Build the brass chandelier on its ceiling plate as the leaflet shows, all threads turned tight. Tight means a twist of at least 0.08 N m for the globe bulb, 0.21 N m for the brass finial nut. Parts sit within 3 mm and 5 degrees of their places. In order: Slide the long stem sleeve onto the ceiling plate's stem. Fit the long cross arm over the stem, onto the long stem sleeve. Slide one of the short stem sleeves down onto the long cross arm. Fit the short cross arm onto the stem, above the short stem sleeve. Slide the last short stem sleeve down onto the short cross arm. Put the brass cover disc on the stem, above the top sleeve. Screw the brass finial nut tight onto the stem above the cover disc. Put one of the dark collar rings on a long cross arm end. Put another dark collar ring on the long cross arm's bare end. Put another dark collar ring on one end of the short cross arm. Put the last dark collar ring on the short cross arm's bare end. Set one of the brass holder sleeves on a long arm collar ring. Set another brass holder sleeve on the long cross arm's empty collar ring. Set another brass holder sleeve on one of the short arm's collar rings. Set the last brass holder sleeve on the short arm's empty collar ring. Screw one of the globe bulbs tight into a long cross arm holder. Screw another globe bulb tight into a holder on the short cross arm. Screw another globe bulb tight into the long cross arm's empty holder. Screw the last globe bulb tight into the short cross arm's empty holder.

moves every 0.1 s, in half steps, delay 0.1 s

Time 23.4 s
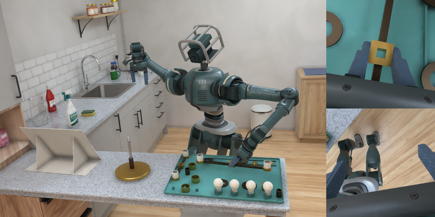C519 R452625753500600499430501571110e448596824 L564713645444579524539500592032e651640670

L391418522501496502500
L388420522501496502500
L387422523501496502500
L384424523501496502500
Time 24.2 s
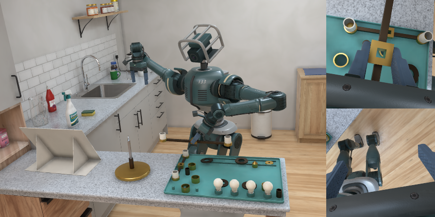C519 R452625753500600499430501571110e448596824 L516681655442579521533500594032e620633644

L377440523500496503500
L375444525501494502500
L373452524
L371460523500496503500
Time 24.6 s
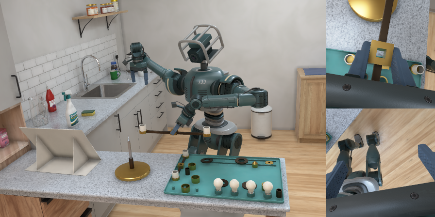C519 R452625753500600499430501571110e448596824 L490670660442579519530499595032e593625638

L370470524500496503500
L368480525500496503500e370478521
L371500523501496502500e375488530
L380516521
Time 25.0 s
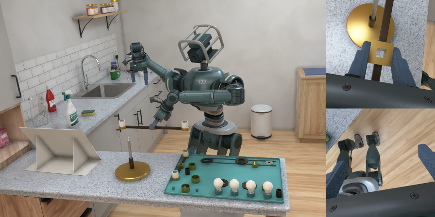C519 R452625753500600499430501571110e448596824 L462664665441579517528500596032e565621642

L411526514
L444524507500498503500
L474514500
L490506498
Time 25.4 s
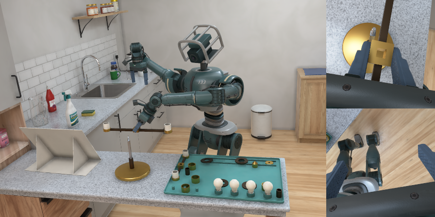C519 R452625753500600499430501571110e448596824 L445669668440578517526499596032e552624647

L497502497
hold
hold
hold
